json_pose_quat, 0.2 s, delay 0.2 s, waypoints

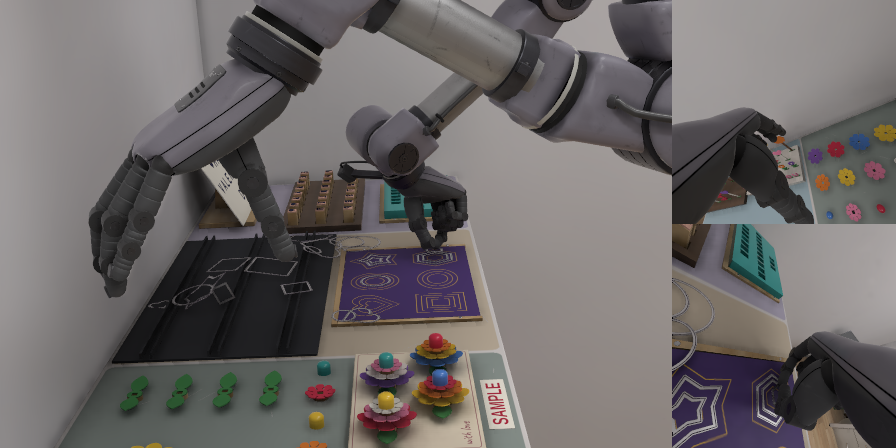R -5 -413 11, -13 20 -97, -80 -60 -2, 0, tips 15 39 109, 21 51 110, 5 44 64, -12 42 57, -28 39 52. L 394 281 283, 0 0 -100, -100 0 0, 96, tips 15 12 123, 26 -105 124, 5 -106 125, -16 -106 122, -40 -102 103. Base. Camera 429 930 500, -19 -94 -30, -97 22 -7
{"right": {"position": [-0.005, -0.413, 0.011], "rotation": [0.064, -0.890, 0.440, 0.103], "gripper": 0.000, "thumb": [0.015, 0.039, 0.109], "index": [0.021, 0.051, 0.110], "middle": [0.005, 0.044, 0.064], "ring": [-0.012, 0.042, 0.057], "little": [-0.028, 0.039, 0.052]}, "left": {"position": [0.394, 0.281, 0.283], "rotation": [0.000, 0.708, -0.707, 0.000], "gripper": 0.096, "thumb": [0.015, 0.012, 0.123], "index": [0.026, -0.105, 0.124], "middle": [0.005, -0.106, 0.125], "ring": [-0.016, -0.106, 0.122], "little": [-0.040, -0.102, 0.103]}, "base": [0.000, 0.000, 0.000]}

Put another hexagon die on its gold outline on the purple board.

{"right": {"position": [-0.006, -0.412, 0.004], "rotation": [0.061, -0.890, 0.439, 0.102], "thumb": [0.015, 0.039, 0.108], "middle": [0.005, 0.045, 0.064], "ring": [-0.011, 0.041, 0.058], "little": [-0.027, 0.039, 0.052]}, "left": {"position": [0.394, 0.282, 0.283]}}
